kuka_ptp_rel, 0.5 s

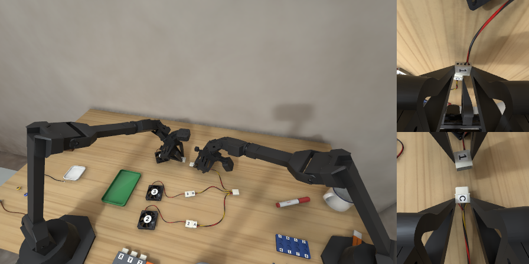R joints 52 44 67 20 42 143, 413 52 22, 12 51 -85, 97 -23 0, 22. L joints 33 29 90 34 52 -83, 432 119 39, -6 -49 -87, 99 -13 0, 23. Camera -77 6 674, 73 5 -68, 7 -100 0

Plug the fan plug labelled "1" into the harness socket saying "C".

R: PTP_REL {A1 0.00, A2 0.00, A3 0.01, A4 0.00, A5 -0.29, A6 0.00}
R: GRIP(17.8)
L: PTP_REL {A1 0.62, A2 1.78, A3 -2.10, A4 0.04, A5 2.72, A6 -3.62}
L: GRIP(18.4)
